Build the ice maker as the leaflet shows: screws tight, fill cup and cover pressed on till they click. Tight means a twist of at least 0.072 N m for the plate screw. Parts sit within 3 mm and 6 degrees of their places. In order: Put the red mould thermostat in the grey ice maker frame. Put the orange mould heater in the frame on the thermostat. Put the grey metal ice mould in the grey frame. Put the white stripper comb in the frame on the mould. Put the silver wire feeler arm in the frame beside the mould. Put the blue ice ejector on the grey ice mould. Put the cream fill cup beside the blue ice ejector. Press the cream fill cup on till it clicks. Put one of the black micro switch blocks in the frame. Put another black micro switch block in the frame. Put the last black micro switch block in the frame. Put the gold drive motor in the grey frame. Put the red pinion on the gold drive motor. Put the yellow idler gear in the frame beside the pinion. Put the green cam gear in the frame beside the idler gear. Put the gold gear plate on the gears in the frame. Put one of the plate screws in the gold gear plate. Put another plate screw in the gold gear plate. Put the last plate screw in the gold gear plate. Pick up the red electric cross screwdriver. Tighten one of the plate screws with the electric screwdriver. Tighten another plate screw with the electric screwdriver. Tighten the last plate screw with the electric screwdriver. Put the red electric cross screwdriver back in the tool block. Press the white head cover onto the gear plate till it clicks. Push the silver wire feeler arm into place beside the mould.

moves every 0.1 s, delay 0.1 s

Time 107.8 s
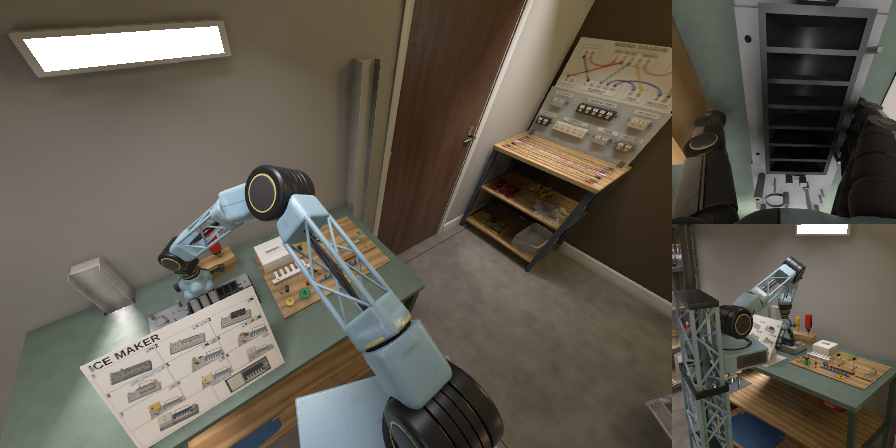C543 R379722378500600500554500416152t500407676i530589679m500590678r470590678e470582363

R496469506r500484505
R497473506i500489503m500488503r500487504
R499481504i500497501m500498501r500496502
R500487500i500512497m500512497r500501500
R500491499i500515495m500515495r500512496
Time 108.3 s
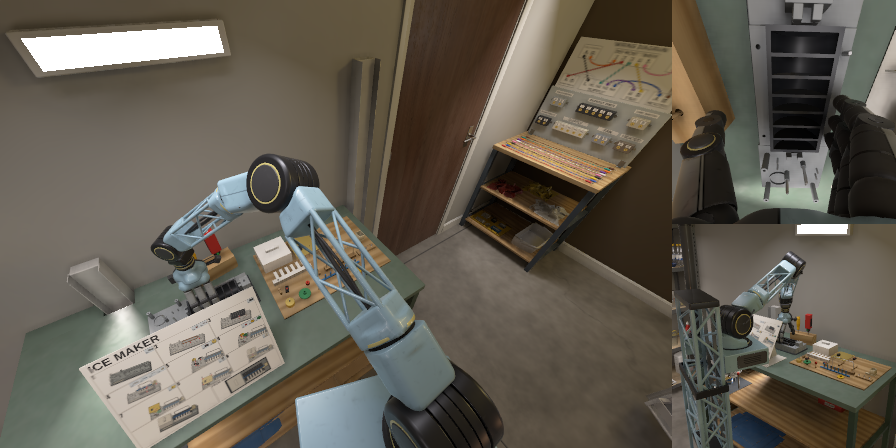C543 R378711380500600500553500415144t500408676i530575683m500575683r470575683e473577362

R499494499r500513495
R500497500i500506497r500511496
Rm500503499
hold
Ri500501500
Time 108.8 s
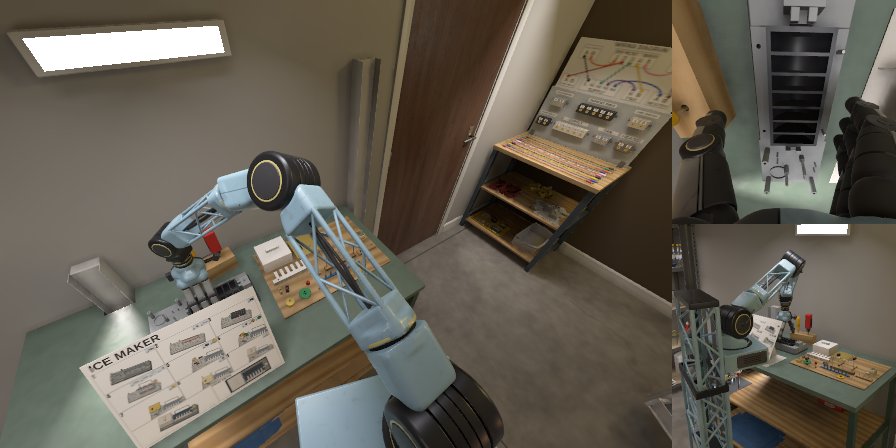C543 R378708380500600499553500415152t500408676i530590678m500590678r470590679e473576362

hold
hold
Rt500488493i500515493m500515492r500516492
Ri500517492m500516492r500517492
Ri500516491r500516491
Ri500513492m500507496r500513492
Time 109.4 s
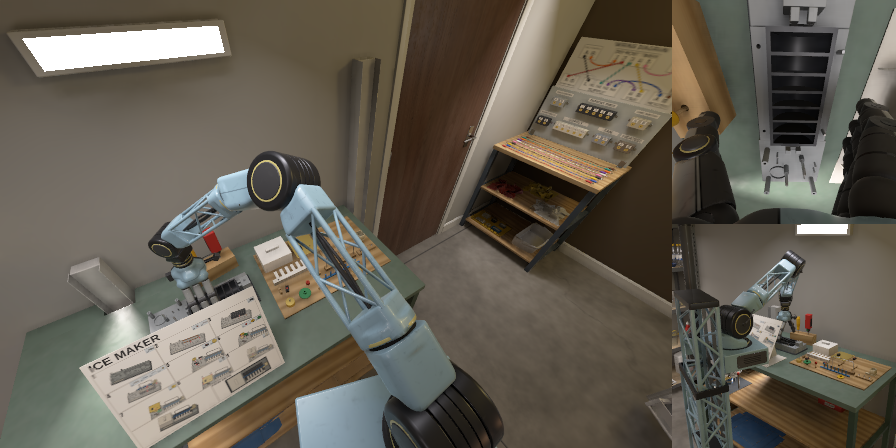C543 R378708380500600499553500415152t500399671i530604672m500603672r470604672e473576362

Rr500509494
Rm500502499
hold
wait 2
R502493501
R505486502500502500500
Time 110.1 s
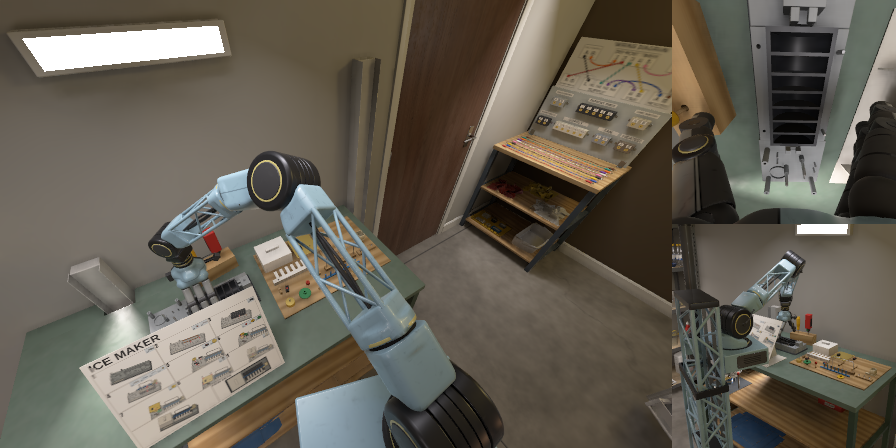C543 R378708380500600499553500415152t500395669i530614666m500608669r470614666e473575362

R516481507500507500500
R529483512500512500500
R543486519500520500500
R552491523499527500500
R554495524499532500500
